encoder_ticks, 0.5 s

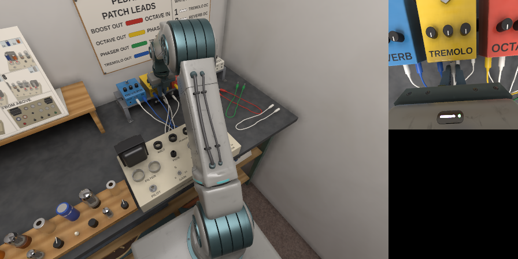R joints 15 39 5 85 0 46 -15, 673 -110 103, 20 2 -98, 6 -100 -1, 11. Torso joints 518. Base. Head -30 50. Camera -10 111 665, 56 -32 -76, -50 -87 0
2216,2488,2106,3010,2049,2569,1883,11,518,0,0,2048,1707,2613

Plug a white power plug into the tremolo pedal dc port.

2209,2510,2105,2971,2048,2583,1887,0,518,0,0,2048,1708,2613
